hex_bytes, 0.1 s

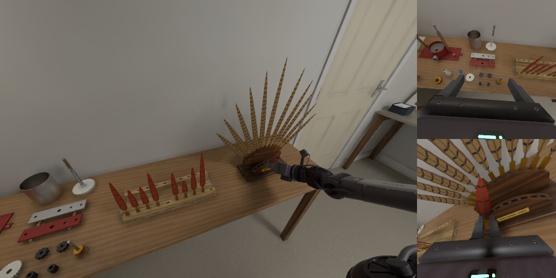R 296 543 535, -53 44 72, 82 49 29, 11. L -507 319 84, -24 71 67, 94 0 34, 100. Base. Head -20 35. Camera 646, 0 58 81, 100 0 0

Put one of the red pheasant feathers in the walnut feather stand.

88C9037C482F80983FEF78018057FF800800800168800800800800800
